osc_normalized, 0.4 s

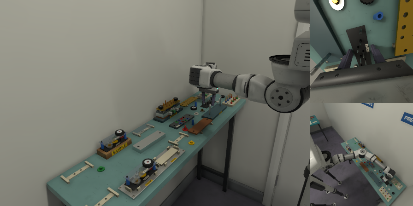R 702 -431 812, 0 0 -100, 100 -2 0, 55. Base. Camera 160 734 1347, 60 -70 -39, -78 -63 -5

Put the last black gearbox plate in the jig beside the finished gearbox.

[-0.002, -0.002, 0.000, 0.000, 0.000, 0.000, 0.37, 0.000, 0.000, 0.000]
